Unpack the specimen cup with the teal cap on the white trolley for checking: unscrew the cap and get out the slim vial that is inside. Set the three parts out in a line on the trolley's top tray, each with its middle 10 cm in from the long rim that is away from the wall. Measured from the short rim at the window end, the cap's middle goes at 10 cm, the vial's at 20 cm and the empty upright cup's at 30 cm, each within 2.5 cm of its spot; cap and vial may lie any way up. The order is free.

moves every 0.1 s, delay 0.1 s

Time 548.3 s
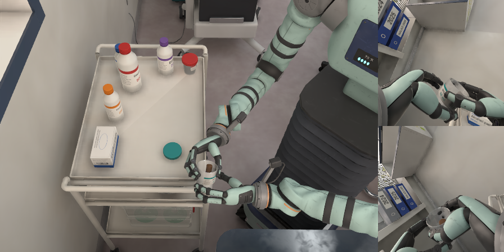C555 R512683340511503401402482489037t513515604i518563605m504566605e571700444 L513687336422524558563537568061t513498605i518424606m504424605e625663300

R498501519503500501500 L534486482
R494503533508499503500 L539483483
R490506545513499505500 L540481487
R487509548519498507500t502525493i499484496m500491497 L532484493
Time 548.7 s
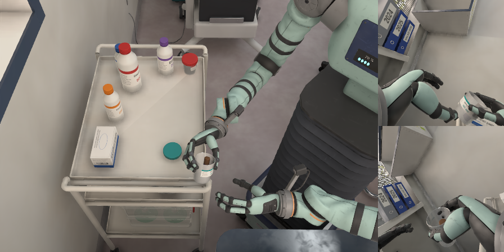C555 R510684350511512401403480487037t513515604i518563605m504566605e567697459 L529681327422525558563537569061t513498605i518424606m504424605e642658287

R485512545525497508500t502528491i499482495m500489497 L523488496
R485514540528497509500t502531490i499480495 L513492497
R486513535528497509500m500489497
R486513533528497509500
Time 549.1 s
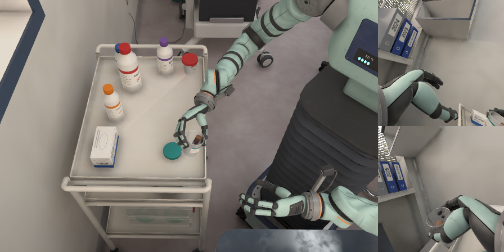C555 R504691368511545411406476476036t512515604i518562605m504565605e559688475 L537677325422525558563537568061t513498605i518424606m504424605e648655284

R486514533529497510500
R487514533529497510500
R487514533529497510500
R487514532529497510500
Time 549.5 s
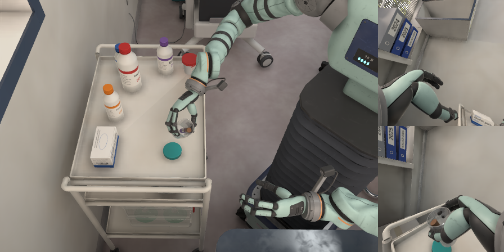C555 R497700386504583444411478460036t512515604i517562605m503565605e547670488 L537677325422524558563537568061t513498605i518424606m504424605e648656284

R488514530529497509500
R491514525529497509500
R493514520529498510500
R495514516529498510500
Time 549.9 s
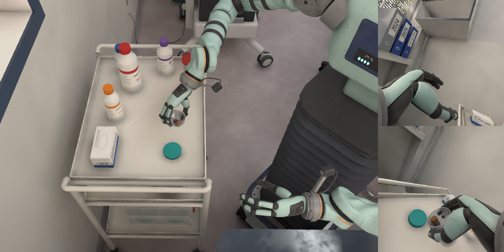C555 R491708400493599485416486448036t512515604i517562605m503565605e540663488 L537677325422524558563537568061t513498605i518424606m504424605e648656284

R496513512529497509500
R497513509529497509500t503530491i500481495
R499514507529497510500
R500514506528497509500
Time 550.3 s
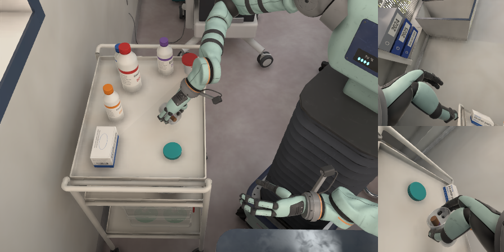C555 R489714406481595523419498442036t512515604i518562605m503565605e536664482 L537677325422524558563537568061t513498605i518424606m504424605e648656284

R500513505526498508500
R502509501520499509500
R504505497514499509500e500513481
R505501495510500508500
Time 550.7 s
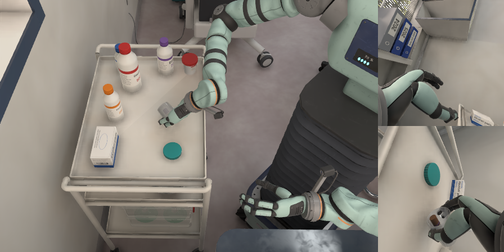C555 R488719410468577556420510441036t512515604i518562605m504565605e534671471 L537677325422524558563537568061t513498605i518424606m504424605e648656284

R504499496509500507500t504529491i499482495
R504499497508500506500
R503499497506500505500
R503499498506500505500
